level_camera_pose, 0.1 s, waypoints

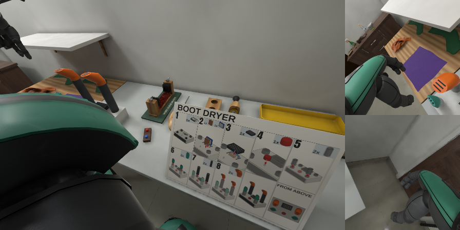R 549 299 -105, -1 100 0, 99 1 16, 68, tips 15 5 124, 23 88 126, 6 88 125, -10 40 66, -21 39 60. L -613 132 562, -1 100 2, 80 2 -60, 61, tips 15 -9 125, 24 -84 126, 7 -85 125, -10 -40 66, -21 -39 60. Base. Head 46 38. Camera 534, -7 68 73, 100 10 0
R637575224499600500599501516068t500500500i500500500m500500500r500500500l500500500 L347533390499600502580502440061t500500500i500500500m500500500r500500500l500500500 B500500500 E500500

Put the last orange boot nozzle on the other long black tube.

done
